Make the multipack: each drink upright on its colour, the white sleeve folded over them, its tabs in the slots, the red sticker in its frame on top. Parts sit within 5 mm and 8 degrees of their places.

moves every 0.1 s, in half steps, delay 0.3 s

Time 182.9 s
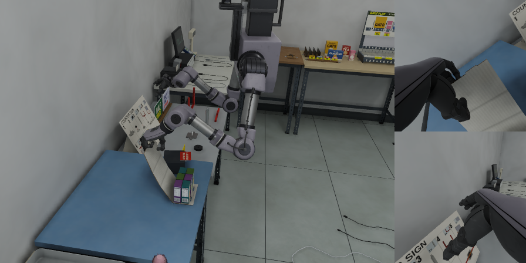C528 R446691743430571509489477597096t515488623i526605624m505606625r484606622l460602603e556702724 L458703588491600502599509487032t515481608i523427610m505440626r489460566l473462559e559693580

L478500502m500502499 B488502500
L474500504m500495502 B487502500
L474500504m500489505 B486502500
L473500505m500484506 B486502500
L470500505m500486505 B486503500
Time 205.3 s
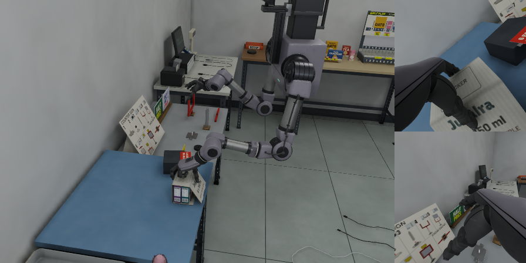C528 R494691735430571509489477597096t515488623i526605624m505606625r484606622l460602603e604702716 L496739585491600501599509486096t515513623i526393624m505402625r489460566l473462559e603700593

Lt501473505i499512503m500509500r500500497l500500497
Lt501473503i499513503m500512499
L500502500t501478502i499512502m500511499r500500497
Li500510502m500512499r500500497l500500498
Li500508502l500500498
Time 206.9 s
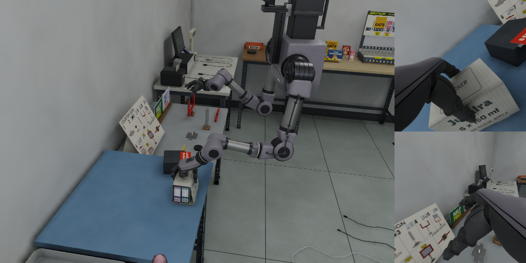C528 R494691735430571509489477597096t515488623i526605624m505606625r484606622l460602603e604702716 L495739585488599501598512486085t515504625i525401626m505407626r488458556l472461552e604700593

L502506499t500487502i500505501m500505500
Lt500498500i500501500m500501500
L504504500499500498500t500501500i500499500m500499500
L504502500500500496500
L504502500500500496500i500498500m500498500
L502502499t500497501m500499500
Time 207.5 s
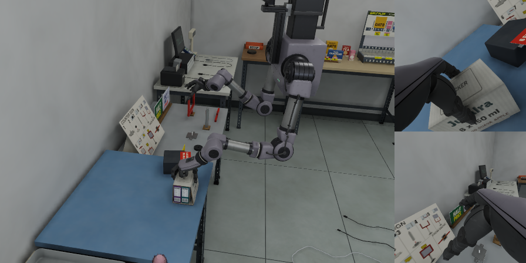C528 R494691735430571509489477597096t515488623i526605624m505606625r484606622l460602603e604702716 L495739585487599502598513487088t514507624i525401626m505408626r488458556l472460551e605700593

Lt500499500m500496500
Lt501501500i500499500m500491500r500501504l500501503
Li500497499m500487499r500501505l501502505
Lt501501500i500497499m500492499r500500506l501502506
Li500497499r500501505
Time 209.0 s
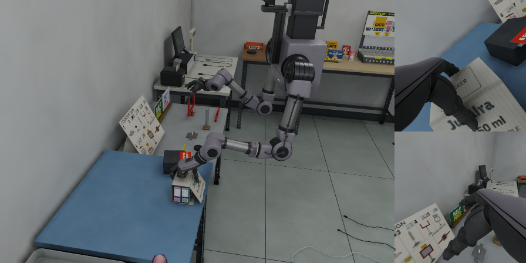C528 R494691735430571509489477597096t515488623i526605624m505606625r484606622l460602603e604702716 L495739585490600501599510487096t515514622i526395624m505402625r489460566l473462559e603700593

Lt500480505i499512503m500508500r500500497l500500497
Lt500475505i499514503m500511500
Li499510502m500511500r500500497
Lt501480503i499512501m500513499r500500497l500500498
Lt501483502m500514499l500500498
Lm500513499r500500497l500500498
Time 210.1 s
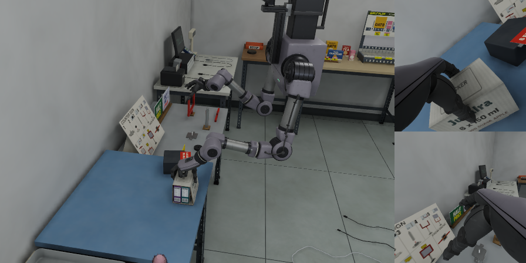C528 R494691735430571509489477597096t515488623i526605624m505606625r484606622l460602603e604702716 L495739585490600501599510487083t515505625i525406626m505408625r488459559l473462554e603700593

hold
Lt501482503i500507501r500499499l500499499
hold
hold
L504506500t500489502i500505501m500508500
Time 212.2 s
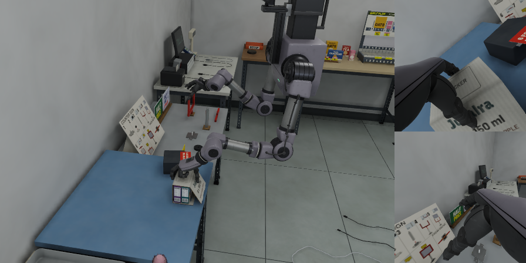C528 R494691735430571509489477597096t515488623i526605624m505606625r484606622l460602603e604702716 L496739585490600501599510487096t515511623i526397625m505396625r489460566l473462560e604700593

Lm500505500
Lm500505500
Lt500491502i500504501m500501500
Lt500482503i499508502m500504500r500500498l500500498
Lt501474504i499512503m500509500r500500497
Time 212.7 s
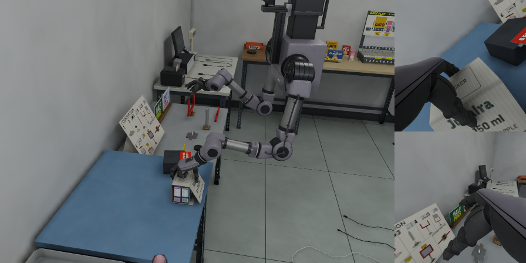C528 R494691735430571509489477597096t515488623i526605624m505606625r484606622l460602603e604702716 L495739585490600501599510487096t515511623i526395625m505402625r489460566l473462560e603700593

Lt501473503i499513503m500512500l500500497
Li499513503m500513500r500500497
Li499512502r500500497l500500498
Lt501484500m500511499l500500498
Lr500500497l500500498
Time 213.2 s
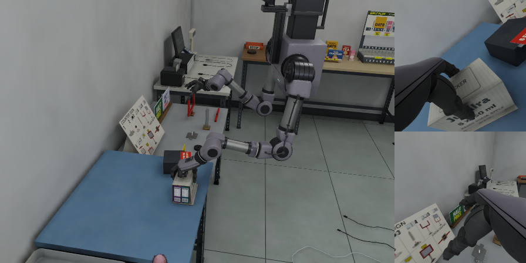C528 R494691735430571509489477597096t515488623i526605624m505606625r484606622l460602603e604702716 L495739585490600501599510487080t515499626i525401626m505406626r489460564l473462557e603700593

Li500509501l500500498
hold
L502504499499502503500t501483501i500507501r500499497l500499498
L500508500501502513500
L500512500502500522500
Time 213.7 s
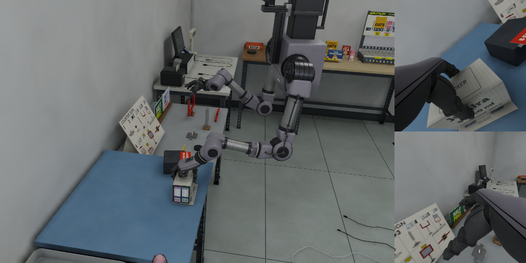C528 R494691735430571509489477597096t515488623i526605624m505606625r484606622l460602603e604702716 L495739585490599501599510487078t515499625i525405627m505407625r489459559l473462554e603700593

L501512502504500521500i500506501r500499499l500499498
L500512500502500518500
L498512501502500518500t501480501i500506501m500507500r500499499
L498510501502500515500
L498510501501500513500
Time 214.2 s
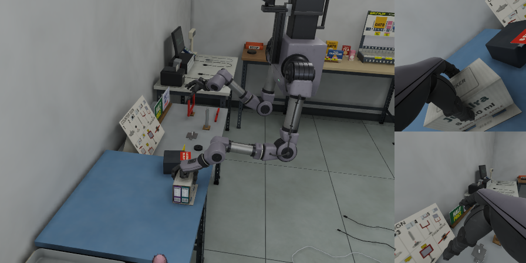C528 R494691734430571509489477597096t515488623i526605624m505606625r484606622l460602603e604702716 L495740585478597503596523486080t514501625i525404626m505409625r488458556l472461552e608700592

L497510502501500513500
L497510502503500512500
L496510500502502511500
hold
L497508502502500506500
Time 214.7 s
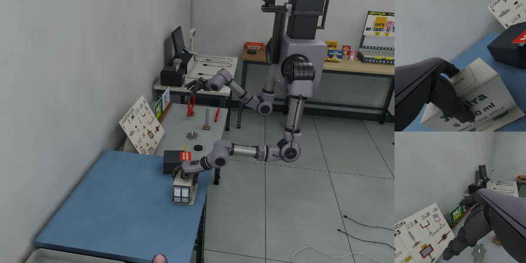C528 R494691734430571509489477597096t515488623i526605624m505606625r484606622l460602603e604702716 L495741585468595504594532487082t514504624i525403626m505409626r488457556l472460551e612701592

Lt502477502i500507502m499505500l500499500
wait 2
L497508502502500506500i500509502m499505500
L497510502501500509500t503477501i500510501
L497510502501502509500i500509501
L497510502501502509500
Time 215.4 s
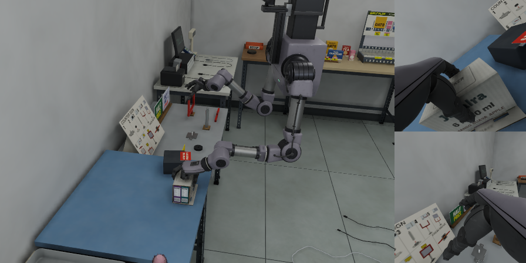C528 R494691734430571509489477597096t515488623i526605624m505606625r484606622l460602603e604702716 L495741585466594504593534487083t514504625i525401626m505409626r488457556l472460551e613701592

L494510502
L495510503503500508500
hold
hold
L495506503501500502500t502480502i500507502m499505500
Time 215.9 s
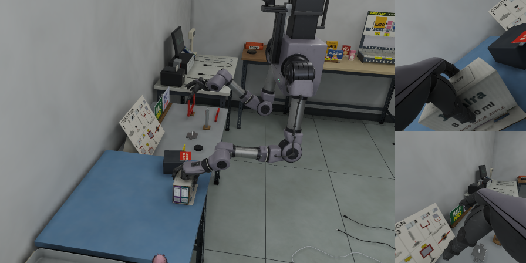C528 R494691734430571509489477597096t515488623i526605624m505606625r484606622l460602603e604702716 L494742585463593505592537487083t514504624i525403626m505409626r488457556l472460551e614701592

L492504503500500500500t501491501i500503501m500502500
Lt500501500i500501500m500500501
L497506502500500504500i500501500m500499500
L500506500502500506500i500500501m500499500
L503504501t500499501i500500501m500498500
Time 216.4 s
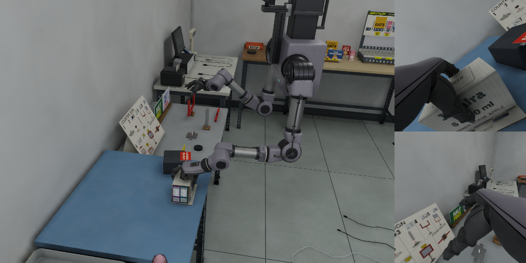C528 R494691735430571509489477597096t515488623i526605624m505606625r484606622l460602603e604702716 L494742585464593505592537487084t514504624i525401626m505409626r488457556l472460551e613701592

L503498501500500493500t500500501i500500501m500498500
L503494501497500481500t501503500i500499500m500493500r500501502l500501501
L503492501497500476500t501505499i500499500m500487499r500501505l500501504
L503494501496500479500t502503499i500498499r500501505l500501504
L502496499497500488500r500501506l500501505
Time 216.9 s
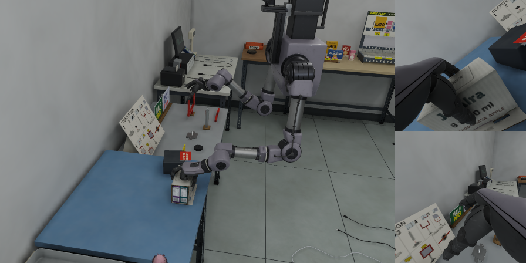C528 R494691735430571509489477597096t515488623i526605624m505606625r484606622l460602603e604702716 L494742585464593505592537487092t514508624i526396625m505407627r488457556l472460551e613701592

Lr500501505l500501504
Lr500501504l500501504
Lt501497501r500501503l500501503
Li500502501r500500503
Lt501496501i500503501r500500503
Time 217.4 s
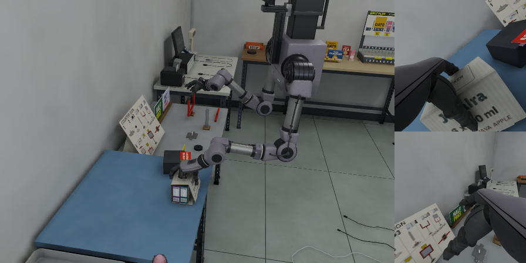C528 R494691735430571509489477597096t515488623i526605624m505606625r484606622l460602603e604702716 L495740585478597503596523486096t515515622i526393624m505394626r489459563l473461557e608700592

Lt501496501
Lr500500502
Lt500496501i500503501
hold
Lt500496501i500505502
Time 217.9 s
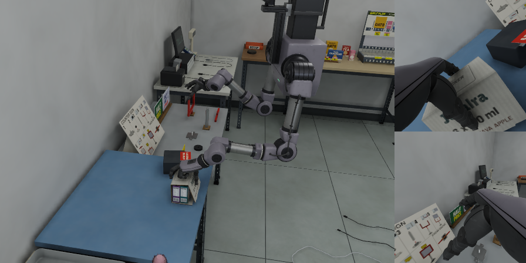C528 R494691735430571509489477597096t515488623i526605624m505606625r484606622l460602603e604702716 L494740585477597503596523486096t516514622i526393624m505394626r489460567l473462560e608700592

Li499506502
Lt500496501i499508502r500500499
Li499508502r500500499
Lt499496501i499507502
Li499507502
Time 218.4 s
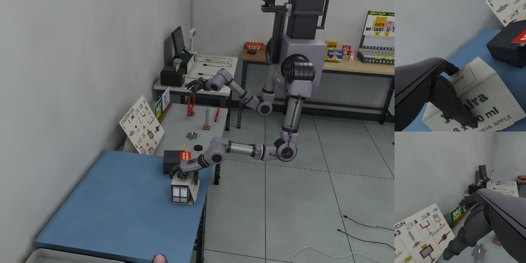C528 R494691735430571509489477597096t515488623i526605624m505606625r484606622l460602603e604702716 L494740585477597503596523486096t516512623i526394624m505394626r489460567l473462560e608700592

Li499508502
hold
Li499507502
Li499508502
hold
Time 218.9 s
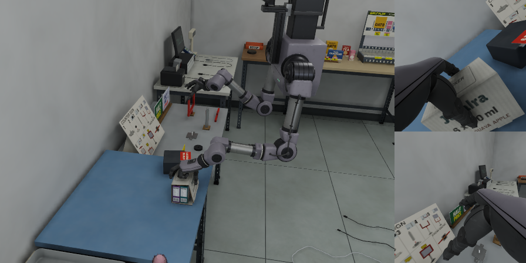C528 R494691735430571509489477597096t515488623i526605624m505606625r484606622l460602603e604702716 L494740585477597503596523486096t515512623i525399625m505394626r489460566l473462560e608700592

hold
hold
hold
hold
Li499505501
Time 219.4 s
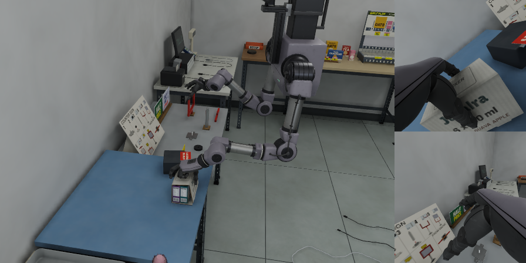C528 R494691735430571509489477597096t515488623i526605624m505606625r484606622l460602603e604702716 L494740585477597503596523486096t515512623i525402626m505394626r489460566l473462560e608700592

hold
hold
hold
hold
hold
hold
hold
hold
Li500504501
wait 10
Li500504501
hold
hold
hold
hold
hold
Lt499496501
hold
Li500504501
hold
hold
hold
Li500504501
hold
hold
Li500503501
hold
hold
hold
Li500504501
Li500503500
hold
Li500501500
Li500502501
Lt499506498i500501500
Lt499505498
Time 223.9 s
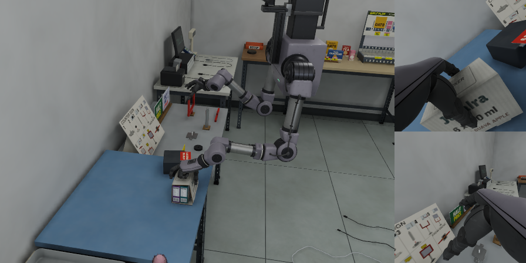C528 R494691735430571509489477597096t515488623i526605624m505606625r484606622l460602603e604702716 L495740585477597503596523487096t515511623i525401626m505394626r489460566l473462560e608700592

Lt500501500
Lt501495501i500501500
Lt501491503
Lt501489503
hold
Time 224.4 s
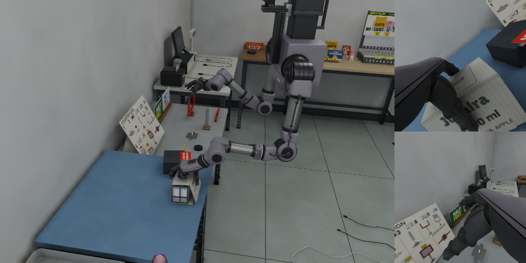C528 R494691735430571509489477597096t515488623i526605624m505606625r484606622l460602603e604702716 L495740585477597503596523487096t515517621i525400625m505394626r489460566l473462560e608700592

hold
Lt499505499
Lt499507498
Lt499508497
Lt499505497
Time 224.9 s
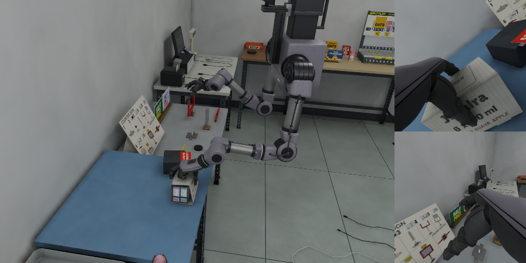C528 R494691735430571509489477597096t515488623i526605624m505606625r484606622l460602603e604702716 L495740585478597503596523486096t516510623i526399625m505394626r489460566l473462560e608700592

hold
Lt500499500
hold
hold
Lt499507497
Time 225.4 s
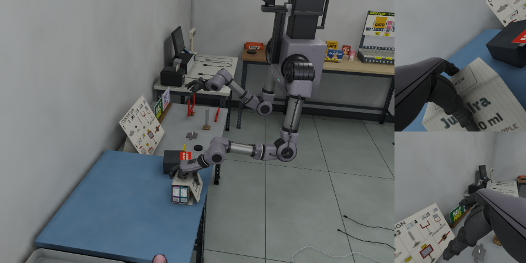C528 R494691735430571509489477597096t515488623i526605624m505606625r484606622l460602603e604702716 L495740585478597503596523486096t514522618i525400625m505394626r489460566l473462560e608700592

Lt499505498
hold
Lt500499501i499500500
Lt501497502
hold
Lt501497502
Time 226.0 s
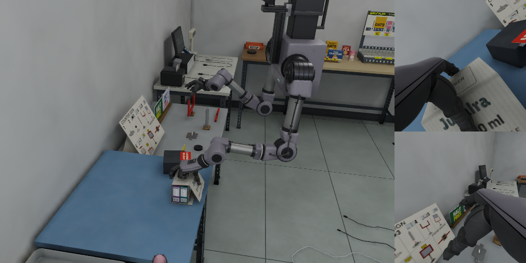C528 R494691735430571509489477597096t515488623i526605624m505606625r484606622l460602603e604702716 L495740585477597503596523486096t513527616i525400625m505394626r489460566l473462560e608700592

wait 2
Lt500499500
Lt499500500i500501500
Lt500500501i500499500
Li500499500m500501500
hold
Li500502500
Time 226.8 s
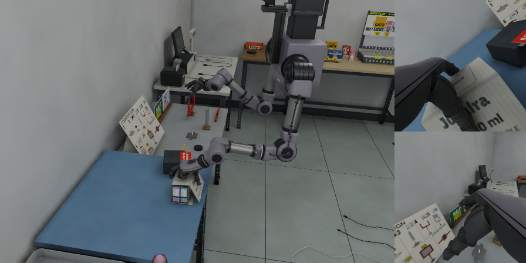C528 R494691735430571509489477597096t515488623i526605624m505606625r484606622l460602603e604702716 L495740585478597503596523486096t514525617i526399625m505394626r489460566l473462560e608700592

Lt500502499m500501500
hold
hold
Li500501501
hold
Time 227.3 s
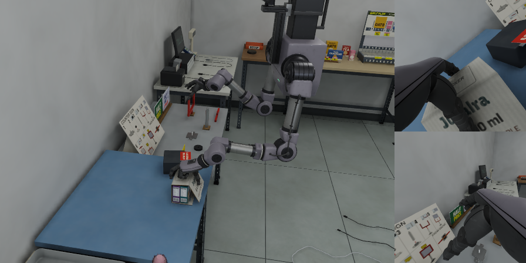C528 R494691735430571509489477597096t515488623i526605624m505606625r484606622l460602603e604702716 L495740585478597503596523486096t514525617i526398624m505395626r489460566l473462560e608700592

Lt500498501
hold
Lt502483507i500496499m500498500
Lt502481508i500497500
Lt502480507i500497499
Lt501486505
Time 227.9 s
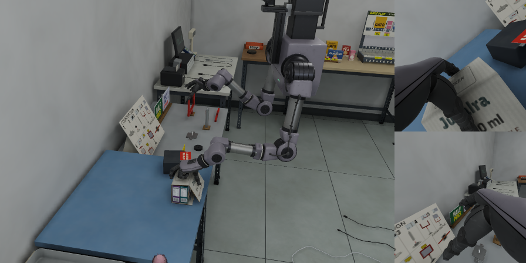C528 R494691735430571509489477597096t515488623i526605624m505606625r484606622l460602603e604702716 L494740585477597503596523486096t514525617i526397625m505395626r489460566l473462560e608700592

hold
hold
Lt500495501i500501500
Lt500497501
Li500502501
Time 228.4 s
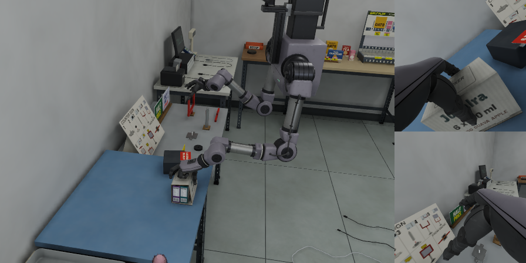C528 R494691735430571509489477597096t515488623i526605624m505606625r484606622l460602603e604702716 L494740585477597503596523486096t515508624i526393624m505394626r489460566l473462560e608700592

Lt500498501
L501504502501502502500t500499500
L501506502502502506500t500499500
L501506502501500509500t500499500
L501506502501500509500t500499501
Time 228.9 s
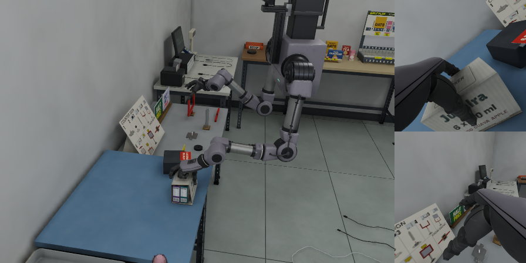C528 R494691735430571509489477597096t515488623i526605624m505606625r484606622l460602603e604702716 L494740585477597503596523486096t515509624i526394624m505394626r489460566l473462560e608700592

L500506500503500508500
L500506500502500506500t501499500i500503501
hold
Li500503501
Li500503501
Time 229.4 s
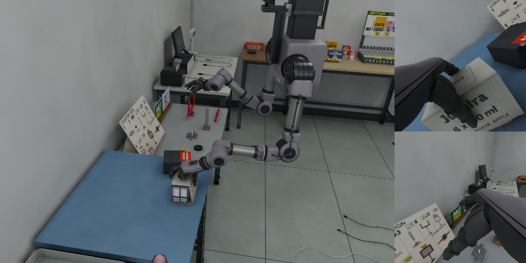C528 R494691735430571509489477597096t515488623i526605624m505606625r484606622l460602603e604702716 L494741585470595504594530486096t515511623i526393624m505394626r489460566l473462560e611701592

Lt500499501
hold
hold
hold
Li500505502
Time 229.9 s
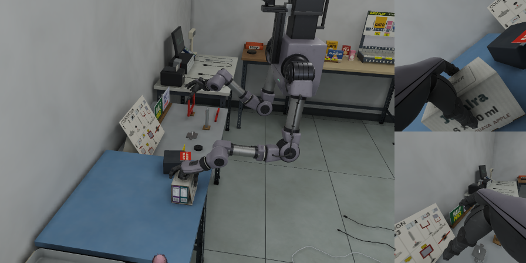C528 R494691735430571509489477597096t515488623i526605624m505606625r484606622l460602603e604702716 L494741585469595504594531486096t516512623i526394624m505394626r489460566l473462560e611701592

Lt500499500i500504501m500504500
Li500503501m500505500
Lt500499500i500499500
L503504501500500500500m500504500
Li500499500m500504500
Lm500504500
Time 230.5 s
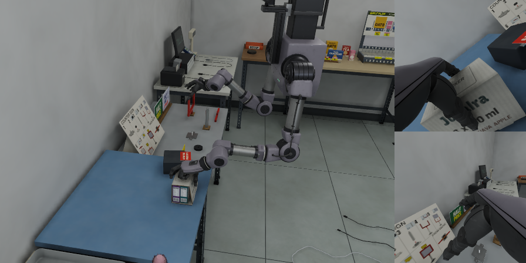C528 R494691735430571509489477597096t515488623i526605624m505606625r484606622l460602603e604702716 L494741585469595504594531486096t515514622i526396625m505397626r489460566l473462560e611701592

Lm500505500
Lm500505500
Lm500505500
Lm500505500
Lt500489503i500502501m500501500
Lt500482504i500505502m500503500r500500498l500500498
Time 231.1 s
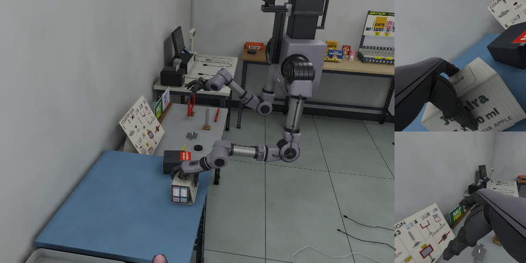C528 R494691735430571509489477597096t515488623i526605624m505606625r484606622l460602603e604702716 L494741585469595504594531486096t515515622i526394624m505405625r489460566l473462560e611701592

Lt500477505i499508503m500506500r500500497
Lt500477504i499509503m500508500l500500497
Lt501479504r500500497
Lm500508499r500500497l500500498
L498504501l500500498
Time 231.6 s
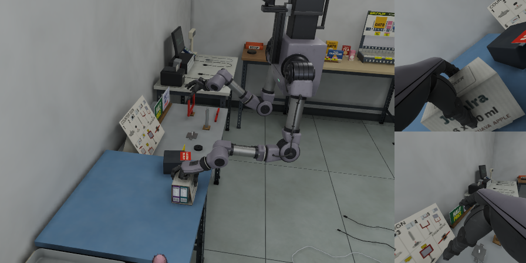C528 R494691735430571509489477597096t515488623i526605624m505606625r484606622l460602603e604702716 L494741585469595504594531486096t515511623i526394624m505406625r489460565l473462558e611701592

L498504501499500503500r500500497l500500498
L498504501500500504500
L498506501t501478504r500499497l500499498
L498506501500500504500
L498506501
L498506501500500504500m500506500r500499498l500499498
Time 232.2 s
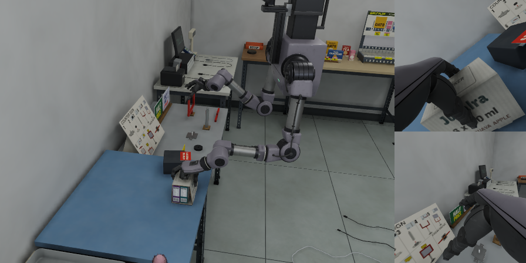C528 R494691735430571509489477597096t515488623i526605624m505606625r484606622l460602603e604702716 L494741585469595504594532487095t515512623i526396625m505407625r489460559l473462555e612701592

hold
hold
L498504501500502500500
L497500499500500496500
L496498500497500492500
L497498502497500492500
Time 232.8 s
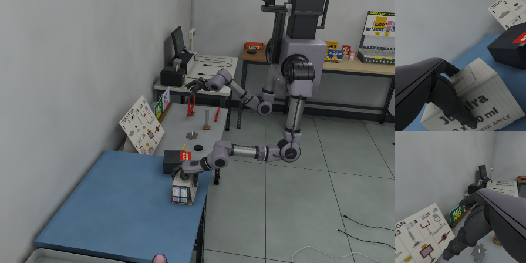C528 R494691735430571509489477597096t515488623i526605624m505606625r484606622l460602603e604702716 L494741585468595505594533487095t515512623i526396625m505407625r488458556l472461551e612701592

L500500500498500494500t502488501i500507502m500508499r500499500l500499499
hold
L500504500500500504500
L500506500501500509500
L502508499501500509500
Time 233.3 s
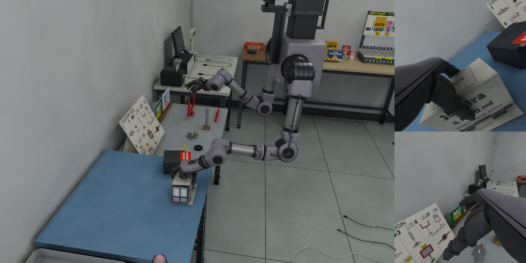C528 R494691735430571509489477597096t515488623i526605624m505606625r484606622l460602603e604702716 L494741585474596504596526486083t515501626i526398626m505409625r488458556l472460551e609701592

L500510500501500509500
L501510502501500509500
L503508501502500506500
L500508500500500504500
hold
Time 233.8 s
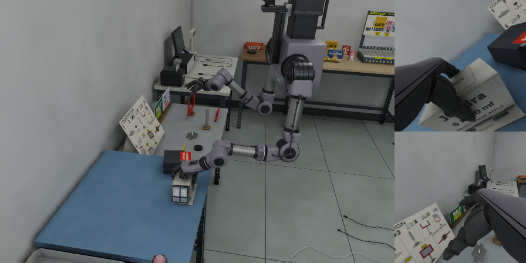C528 R494691735430571509489477597096t515488623i526605624m505606625r484606622l460602603e604702716 L494741585469595504594532486084t515504625i525400626m505410625r488457556l472460550e611701592

Lt500486501i500505501m500505500
hold
Lt500488502i500503501m500502501
L503508501t500491501i501501500m499500500
L503508501499500503500t500493502i501500500m500499500
L501508502500500504500t500495501i501500500m500499500l500500501
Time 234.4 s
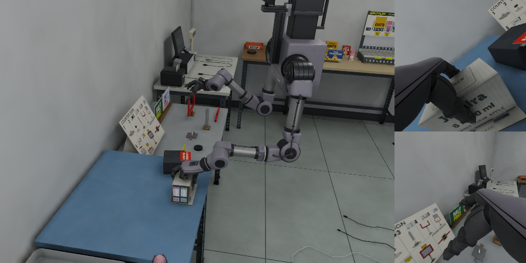C528 R494691735430571509489477597096t515488623i526605624m505606625r484606622l460602603e604702716 L493741585466594505593535486085t515506624i525399626m505411626r488457556l472460550e612701592

Lt500496501i501500500r500501502l500501502
L502506499500500504500t500496501i501500500m500499500r500501503l500501503
L500506500500500504500t500497501r500501504l500501503
Lr500501503l500501503
L501506502500500504500t500497500m500499499r500501503
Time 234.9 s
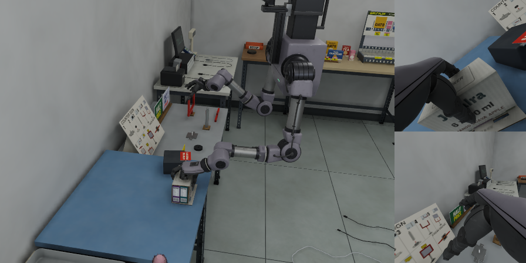C528 R494691735430571509489477597096t515488623i526605624m505606625r484606622l460602603e604702716 L494742585464593505592537486088t515506624i526396625m505409626r488458557l472460552e613701592

Li500501500r500501503l500501502
Lt500497500
L503508501502500503500r500501504l500501502
hold
hold
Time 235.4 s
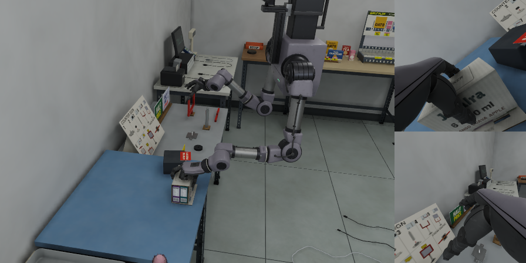C528 R494691735430571509489477597096t515488623i526605624m505606625r484606622l460602603e604702716 L493742585461592505591539487090t515507624i526395625m505407625r488459560l473462556e613701592

hold
Lt500497501r500500502
Lt500499500r500500501
Lt500501500i500499500
L503508501501502502500m500499500r500500501
Lt500501500i500498499m500498500
L503508501t500501500
Lt500503500m500496500
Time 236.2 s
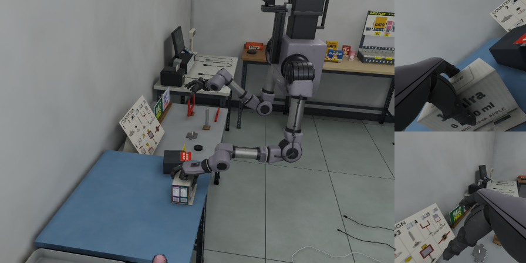C528 R494691735430571509489477597096t515488623i526605624m505606625r484606622l460602603e604702716 L493742585460591505590541487092t514509623i526396625m505407625r488459559l473462557e614701592

Lt500505499i500498499m500492500r500500503l500500501
Lt501503499i500497499m500489500
Lt501500500r500501504l500500502
Lr500501505
Lr500503508
Li500501500r500502509
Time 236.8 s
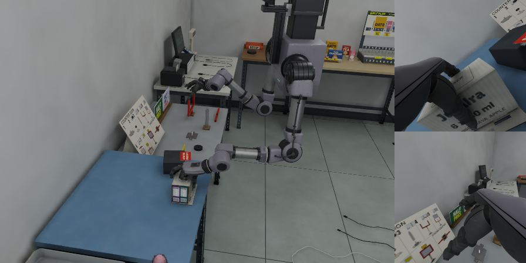C528 R494691735430571509489477597096t515488623i526605624m505606625r484606622l460602603e604702716 L493742585459591505590542486096t514513623i526396625m505398625r488458559l473462558e614701592

Li500501500r500502509
Lr500500508
hold
Li500498499r500499507
hold
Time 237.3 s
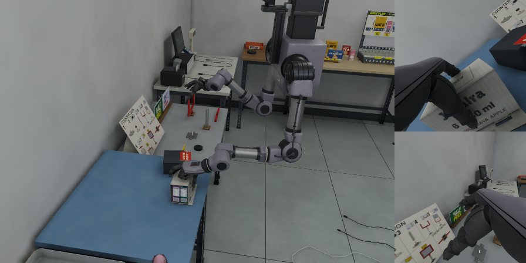C528 R494691735430571509489477597096t515488623i526605624m505606625r484606622l460602603e604702716 L493741585459591505590542486096t515513623i526395625m505394625r489460565l473462559e614701592

hold
Lr500500506
Lr500500505
hold
hold
hold
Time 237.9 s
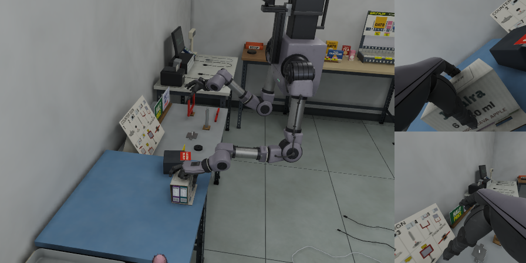C528 R494691735430571509489477597096t515488623i526605624m505606625r484606622l460602603e604702716 L493741585458591505590542486096t515513623i526395625m505394625r489460566l473462559e614701592

Li500498499
Lr500500504
hold
hold
hold
Lr500500504
hold
hold
Lr500500503
Li500497498
hold
hold
hold
Li500497498
Li500496498
hold
hold
Li501495497r500501503
hold
hold
Li500497498
Li500499500
Li500501500
Li500501500
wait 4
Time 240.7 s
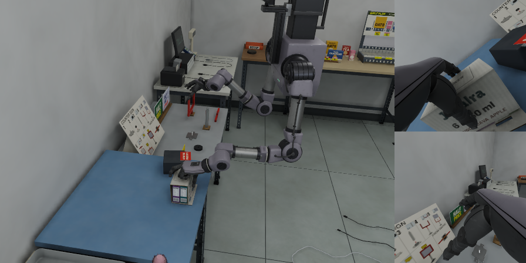C528 R494691735430571509489477597096t515488623i526605624m505606625r484606622l460602603e604702716 L493741585459591505590542486096t515513623i526395624m505394625r489460565l473462559e614701592

L504512500r500501504
hold
L504510500
hold
hold
L504510500
hold
Lr500500502
L503510501
hold
hold
hold
hold
hold
Lr500500502
hold
Lr500500501
hold
hold
Lr500501502
hold
hold
hold
Lr500501502
hold
hold
Lr500501502
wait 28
L504508500
L506506498
hold
L506506498
hold
